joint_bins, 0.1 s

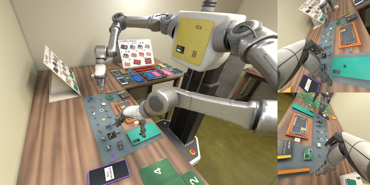R joints 61 73 -88 119 74 -26 0, 555 -243 86, -1 1 -100, 47 88 0, 65, tips 10 -5 134, 16 106 136, 6 47 80, -10 43 72. L joints 49 64 -72 123 55 -41 16, 546 160 94, 0 0 -100, -50 87 0, 104, tips 9 10 133, 25 -112 135, 6 -113 135, -11 -113 131. Torso joints 735. Base. Camera 744 495 528, -46 -71 -54, -86 50 7

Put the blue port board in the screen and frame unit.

130 119 133 107 172 118 81 128 128 131 128 128 125 128 128 128 128 128 128 128 128 128 128 128 128 128 128 255 128 128 128 128 128 128 128 128 128 128 128 128 128 128 128 128
